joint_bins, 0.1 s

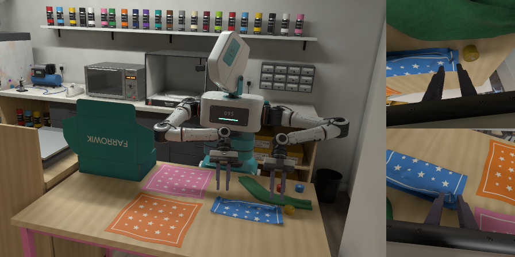R joints 78 13 -89 116 -142 93 88, 467 44 61, 65 14 -75, 22 -98 0, 30. L joints 98 71 -108 136 -136 70 -99, 477 280 63, 64 5 -77, -8 100 -1, 30. Torso joints 318. Base. Camera 1704 224 747, -92 -24 -32, -27 96 4

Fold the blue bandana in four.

130 129 132 132 133 132 127 60 134 123 134 120 148 134 125 60 128 128 128 128
